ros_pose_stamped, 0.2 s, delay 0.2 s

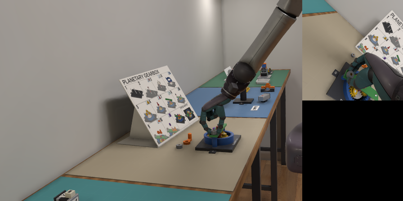R 453 -90 75, 0 1 -100, 97 24 1, 17, tips 14 28 125, 23 60 125, 6 60 125, -10 41 57, -22 42 51. Camera -91 1127 467, 54 -82 -20, -84 -53 -8
pose: {position: {x: 0.4525, y: -0.0905, z: 0.0747}, orientation: {x: -0.615, y: -0.788, z: -0.004, w: 0.001}}
gripper: {position: 0.0171}
thumb: {thumb_x: 0.0138, thumb_y: 0.0280, thumb_z: 0.1249}
index: {index_x: 0.0232, index_y: 0.0600, index_z: 0.1248}
middle: {middle_x: 0.0058, middle_y: 0.0602, middle_z: 0.1246}
ring: {ring_x: -0.0099, ring_y: 0.0413, ring_z: 0.0566}
little: {little_x: -0.0218, little_y: 0.0418, little_z: 0.0510}

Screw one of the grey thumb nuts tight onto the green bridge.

pose: {position: {x: 0.4517, y: -0.0904, z: 0.0748}, orientation: {x: -0.936, y: -0.352, z: -0.003, w: 0.000}}
gripper: {position: 0.0022}
thumb: {thumb_x: 0.0164, thumb_y: 0.0424, thumb_z: 0.1215}
index: {index_x: 0.0224, index_y: 0.0561, index_z: 0.1234}
middle: {middle_x: 0.0058, middle_y: 0.0587, middle_z: 0.1240}
ring: {ring_x: -0.0099, ring_y: 0.0433, ring_z: 0.0556}
little: {little_x: -0.0216, little_y: 0.0420, little_z: 0.0509}
